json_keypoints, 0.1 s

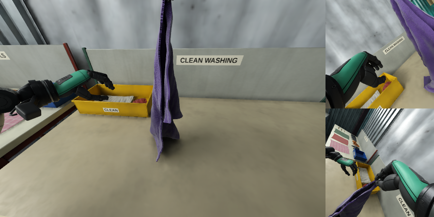R 481 30 1324, 24 37 -90, 49 75 44, 0, tips 14 40 125, 23 50 126, 3 49 125, -13 47 122, -28 49 110. L 514 247 1082, 59 -41 -69, -58 39 -72, 27, tips 15 -26 124, 21 -67 126, 4 -67 126, -12 -68 122, -28 -70 109. Base. Head 6 24. Camera 177 9 1256, 81 9 -57, 10 -100 -2
{"right": {"points": [452.5, -14.8, 1431.1, 476.3, 22.7, 1319.2, 486.2, 37.6, 1328.1], "thumb": [14.5, 39.9, 124.6], "index": [22.7, 50.2, 125.6], "middle": [3.2, 48.6, 125.0], "ring": [-12.7, 47.0, 121.8], "little": [-27.7, 48.8, 109.6]}, "left": {"points": [442.7, 296.2, 1165.7, 500.2, 255.8, 1065.7, 527.0, 237.7, 1099.2], "thumb": [15.1, -25.9, 124.3], "index": [21.1, -67.4, 125.5], "middle": [3.8, -67.5, 125.6], "ring": [-12.4, -67.9, 121.9], "little": [-27.9, -69.5, 109.4]}, "base": [0.0, 0.0, 0.000], "head": [0.098, 0.421]}

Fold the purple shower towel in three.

{"right": {"points": [441.1, -9.8, 1450.2, 464.2, 29.7, 1338.8, 473.3, 45.0, 1347.9], "thumb": [17.2, 61.8, 115.6], "index": [19.7, 36.8, 119.8], "middle": [4.0, 44.8, 123.4], "ring": [-12.7, 46.9, 121.8], "little": [-27.5, 49.7, 109.5]}, "left": {"points": [442.6, 296.3, 1165.7, 500.1, 255.7, 1065.8, 526.9, 237.7, 1099.2], "thumb": [15.0, -25.3, 124.6], "index": [21.0, -67.7, 125.5], "middle": [4.5, -67.9, 125.9], "ring": [-12.4, -67.7, 122.1], "little": [-27.6, -69.5, 109.7]}, "base": [-0.1, 0.2, 0.000]}
